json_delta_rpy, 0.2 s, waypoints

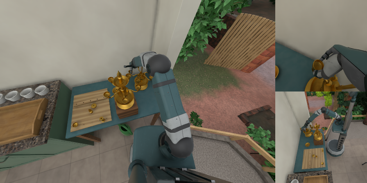R 703 284 234, -2 18 -98, 99 15 1, 23, tips 15 20 124, 15 72 125, 6 45 63. Base. Head 3 56. Camera 11 177 895, 56 3 -83, 5 -100 0

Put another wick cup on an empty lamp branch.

{"arm": {"position": {"x": 0.0, "y": 0.3, "z": -6.3}, "rotation": {"roll": 0.0, "pitch": -0.1, "yaw": 0.0}, "grip": 0.08, "thumb": {"thumb_x": 1.0, "thumb_y": 9.4, "thumb_z": -1.6}, "index": {"index_x": 1.1, "index_y": -10.0, "index_z": -1.9}, "middle": {"middle_x": 0.0, "middle_y": -0.5, "middle_z": 0.2}}}
